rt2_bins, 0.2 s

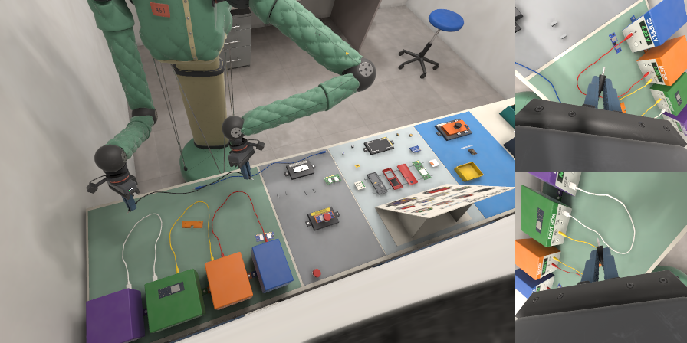R 756 -164 1049, 42 5 -91, -54 -79 -29, 10. L 630 263 1042, 44 22 -87, 80 -53 28, 10. Base. Camera 1122 243 1949, -49 6 -87, 4 100 5

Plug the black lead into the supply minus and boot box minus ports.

0 133 166 136 125 128 148 255 144 126 138 135 129 100 255 128 128 128
